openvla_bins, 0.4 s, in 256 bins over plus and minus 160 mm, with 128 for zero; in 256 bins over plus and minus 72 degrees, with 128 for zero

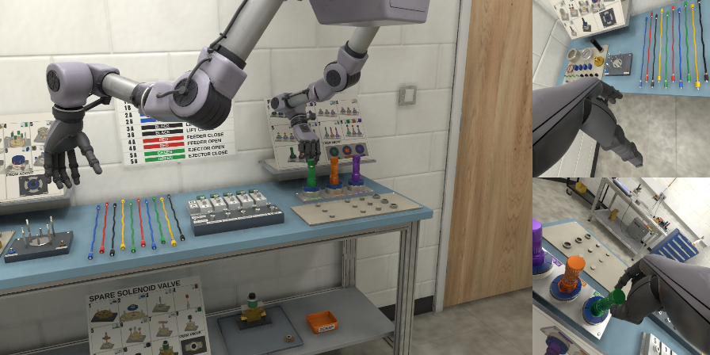R 167 -65 1615, 3 96 27, 41 24 -88, 14, tips 15 26 124, 22 67 126, 5 43 74, -11 40 66, -27 38 59. L -423 -4 1002, 35 93 8, 76 -24 -60, 96, tips 15 12 123, 26 -105 124, 5 -106 125, -16 -106 122, -40 -102 103. Base. Camera 1402, -3 -96 -28

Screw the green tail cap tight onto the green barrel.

128 128 130 130 188 145 0 129 136 126 127 120 126 128 128 126 128 128 126 128 128 127 128 128 128 128 128 128 255 128 128 128 128 128 128 128 128 128 128 128 128 128 128 128 128 128 128
